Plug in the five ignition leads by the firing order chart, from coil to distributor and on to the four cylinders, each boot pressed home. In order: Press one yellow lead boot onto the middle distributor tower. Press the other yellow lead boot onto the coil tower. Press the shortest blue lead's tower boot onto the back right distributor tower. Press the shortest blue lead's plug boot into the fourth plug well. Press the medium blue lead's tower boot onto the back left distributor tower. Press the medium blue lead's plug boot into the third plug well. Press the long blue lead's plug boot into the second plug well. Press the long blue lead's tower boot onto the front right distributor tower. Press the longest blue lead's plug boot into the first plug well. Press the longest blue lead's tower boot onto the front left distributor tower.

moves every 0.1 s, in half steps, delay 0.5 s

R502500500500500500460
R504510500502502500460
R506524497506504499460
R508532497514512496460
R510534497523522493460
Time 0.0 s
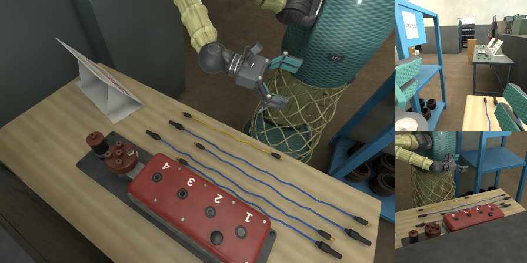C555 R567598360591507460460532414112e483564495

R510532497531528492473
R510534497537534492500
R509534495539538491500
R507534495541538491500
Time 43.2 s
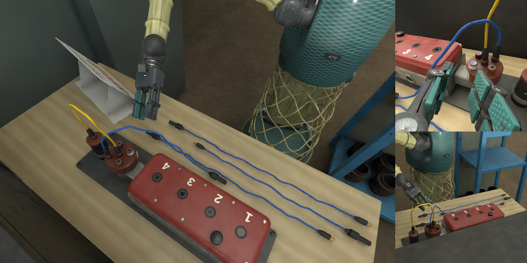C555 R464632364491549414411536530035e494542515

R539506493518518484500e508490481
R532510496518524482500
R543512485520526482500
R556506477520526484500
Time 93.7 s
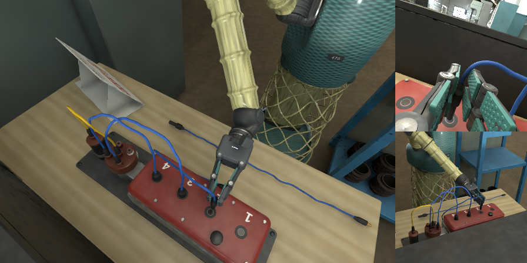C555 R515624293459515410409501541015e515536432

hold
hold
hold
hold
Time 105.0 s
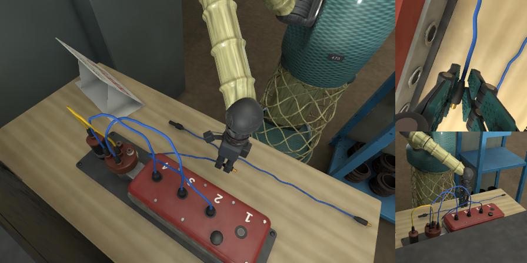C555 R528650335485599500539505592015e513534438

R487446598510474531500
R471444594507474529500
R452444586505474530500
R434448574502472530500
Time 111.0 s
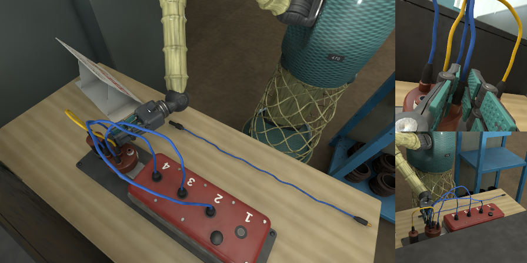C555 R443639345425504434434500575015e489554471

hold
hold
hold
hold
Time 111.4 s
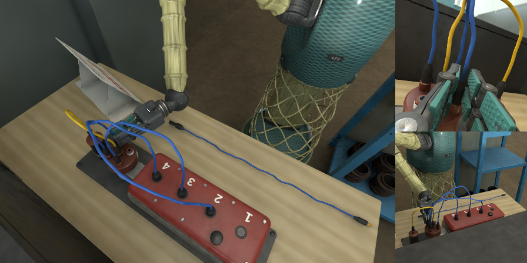C555 R443638345425505434434500575023e489553471

R514496513e501492508
R529494525504498500500e504482520
R542492533516492502500e512464531
R546492535531486504508e526440529
R544496531543482505500
R541502525551478504500
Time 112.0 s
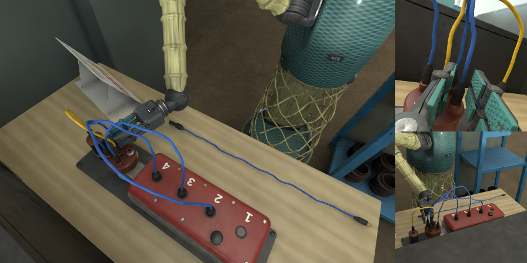C555 R443638345425505434434500575026e490552472

R539506524553474504500e567400490
R538508528553474502500
R538508530555474502500
R539510528554472500500
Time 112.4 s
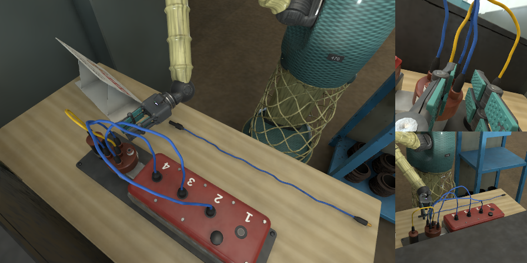C555 R452637353432517429427483566034e495540478

R541514527552470498500
R539516528552470498500
R538518528552470498500
R539518528550468496500
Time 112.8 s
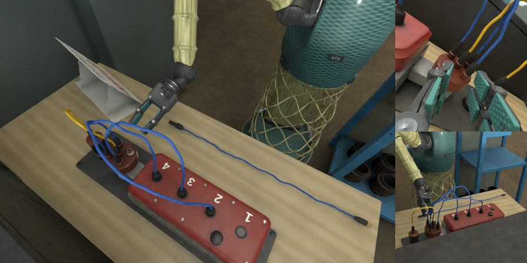C555 R461639359445544429417460540034e509520475

R542522529550466496500
R538524530548464496500
R538524528548462496500
R538524530546462497500e526496461
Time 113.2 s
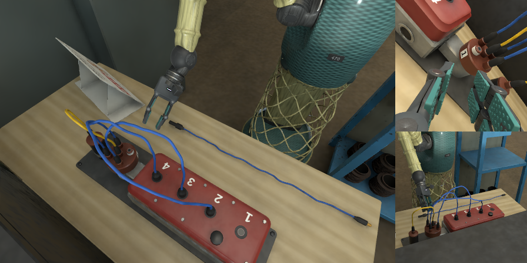C555 R468642365459567438412453508034e525507466

R536526532544460497500
R534528532544458497500
R534532530544458499500
R531532527540458501500
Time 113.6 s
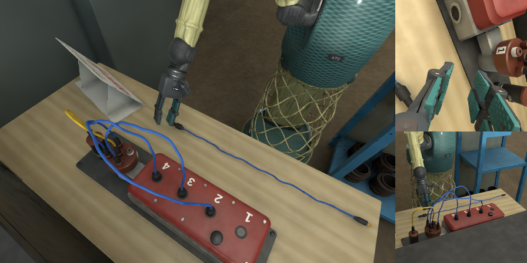C555 R476647372474586457414459469034e535503457

R527532525532462500500
R519532522524470499500
R510530515516482500500
R505526505510490501500
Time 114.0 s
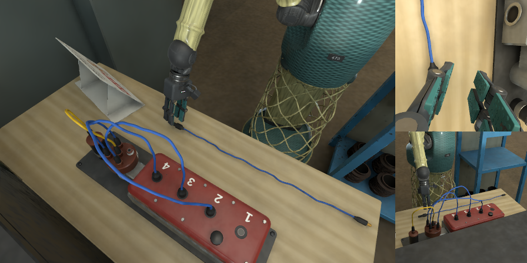C555 R484652379485597481429476434034e539503449

R502514502
hold
hold
R502500500
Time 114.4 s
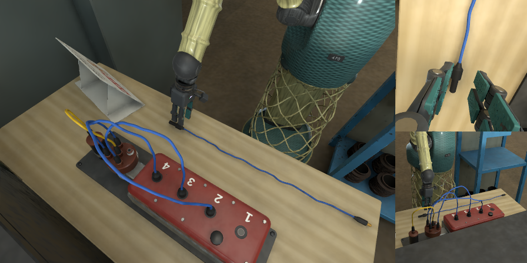C555 R489660384488599499448493415034e541506440

hold
hold
R507518491
R510536485500502502500e496522468
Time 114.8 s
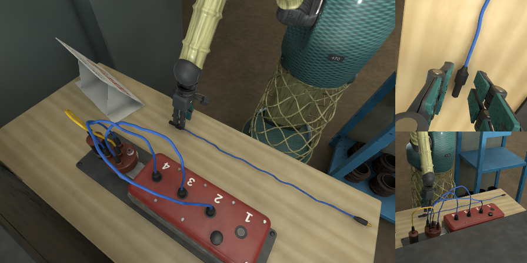C555 R489662384487599502451495413034e541507438

R506546485e492528467
R501542492498502500500e489526471
R498532500e489520479
R498520502e493514489
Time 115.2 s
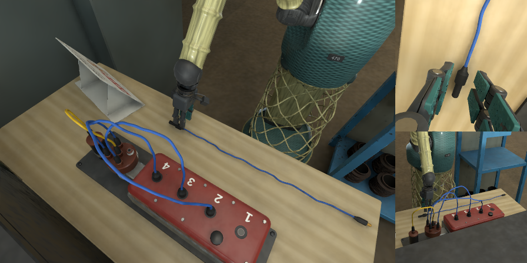C555 R489664384487599501451495413034e541508437

R500510500e496508496
Re498502498
hold
hold
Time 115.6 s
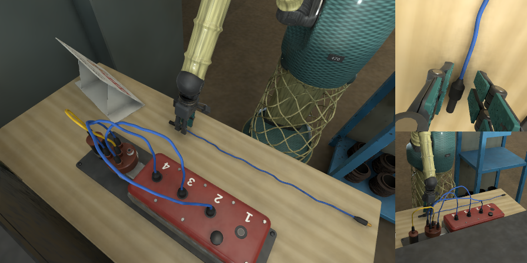C555 R490672382487599502449495414034e539514430

hold
R502500500500500500475
hold
hold
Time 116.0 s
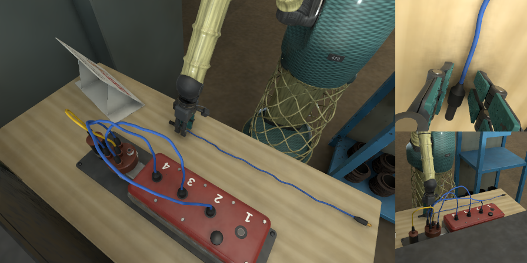C555 R490674382487599501449494414034e538515430

hold
hold
R500500500
hold
R500500500500500500494
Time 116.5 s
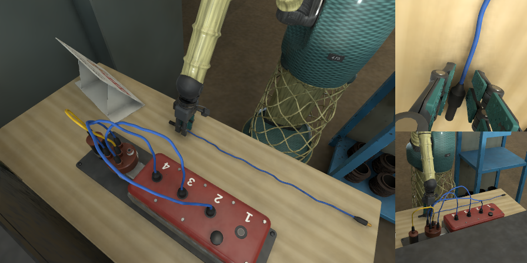C555 R490674382487599501449495414020e538515430

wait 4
R498484502
R495464505
R484440514500502498500
R470426522500504496500e490466572
R453418532497508494500e473468596
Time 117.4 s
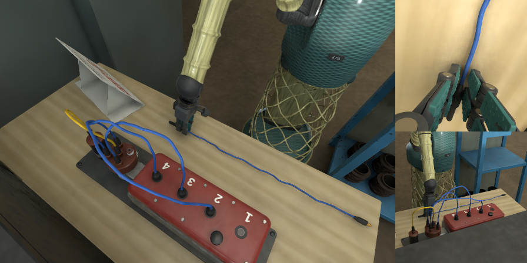C555 R490674382487599501449495414015e538515430

R440418541495512491500e462474607
R431418546492514487500
R427420547492516485500
R425424547490518485500
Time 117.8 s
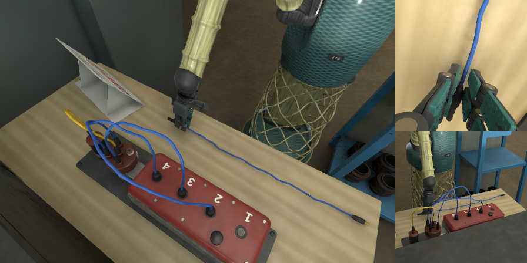C555 R487665384488599501448495415015e538509440

R425426545490520487500e465506595
R425428543490520487500
R422424539488520487500
R427414527489520489500
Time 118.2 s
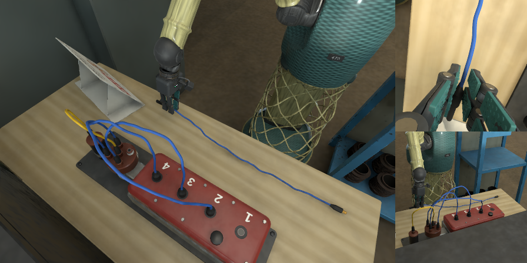C555 R474647393496600497440495420015e529505464

R438408507489520491500e487508546
R471408473487522491500e497500525
R503418443485522492500
R537434419485520494500
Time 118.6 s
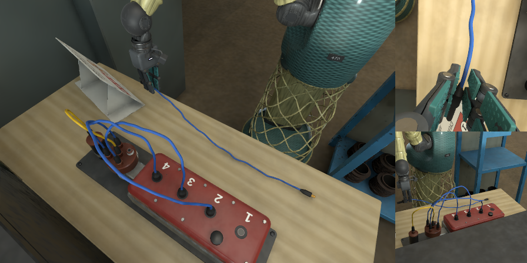C555 R457631403506599489429496430015e522506483

R561452406483520494500
R573464403481522494500e525482487
R574470407481522492500
R574478409479520492500
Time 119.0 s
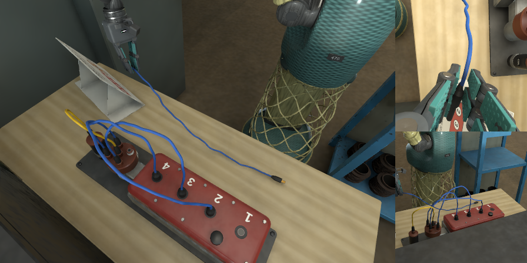C555 R447609399511596476417495444015e522506489

R574484409477520495500
R578486410477522497500e525484489
R582486410477522497500e523486489
R582490412475520497500
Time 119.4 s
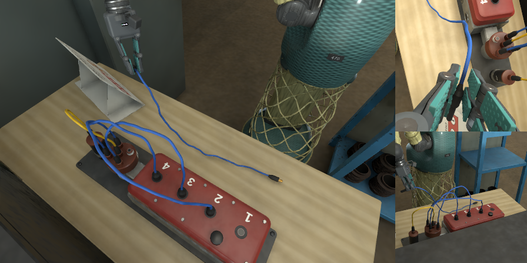C555 R459601381510593464410494457015e528502484

R580494414473520497500
R580498414474520499500
R582498414472520499500
R585500416472520499500
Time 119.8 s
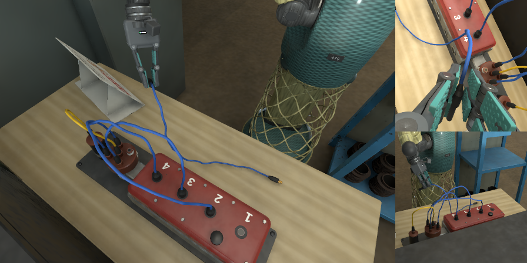C555 R477598359506585448403492475015e534498480

R585504419470520500500
R585508421468518500500
R586512423468518500500
R584518428468518500500e443548462
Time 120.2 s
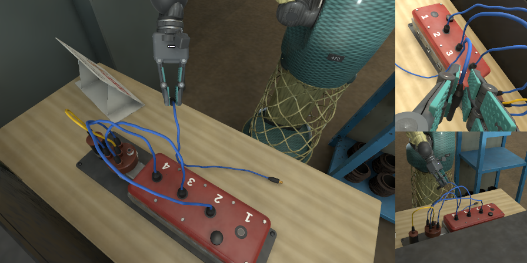C555 R492597342499575434401490490015e538496475

R586526429466516500500e436562451
R585534436464514500500
R580542440464514500500e437586423
R566554444464514500500e454584403
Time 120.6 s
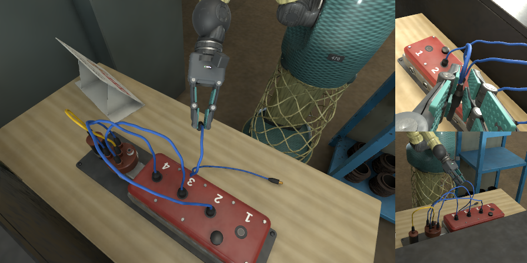C555 R512598322487557419401490509015e534500469

R554564441466512502500e467590391
R532568428472508501500e477596388
R506568415478506501500e488592395
R490554417486502500500e498576416
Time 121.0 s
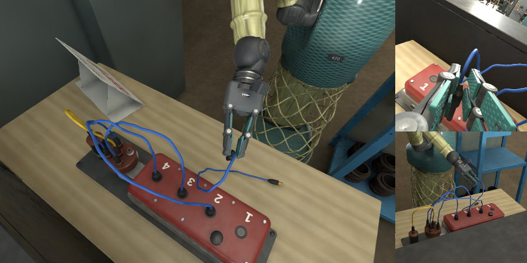C555 R530606308476536410403494523015e523513455

R484534429492500501500e503552441
R486514451
R493508471
R496506484
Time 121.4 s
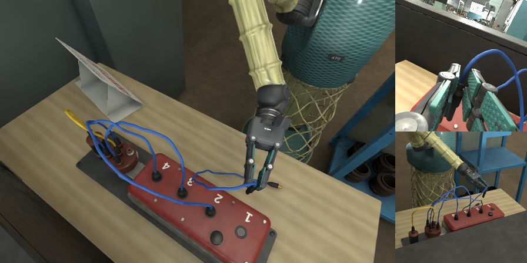C555 R537618295470519407405499531015e519531431

R497502494
hold
hold
hold
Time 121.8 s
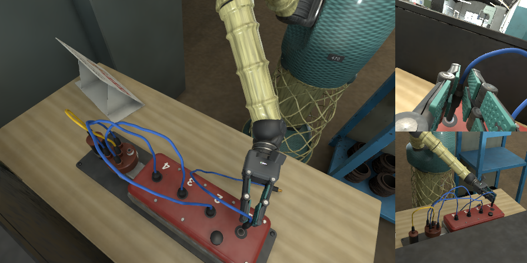C555 R534624281469514406405500531015e520539422

hold
hold
hold
R502500500
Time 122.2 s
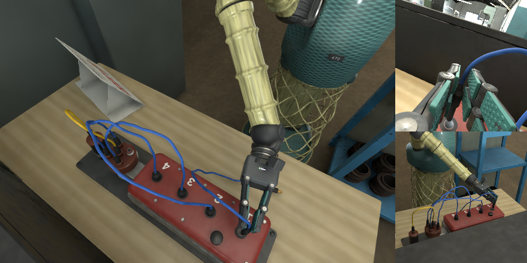C555 R533625280469514406405500531015e520540421

R500504500
R496508502498502500500
R496508504
R498510502
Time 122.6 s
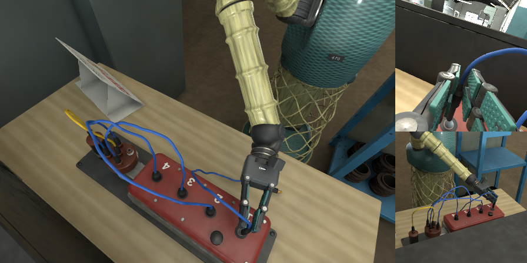C555 R533625280469514406405500531015e520540421

R500510500
R502510500
R502510500
R502510502
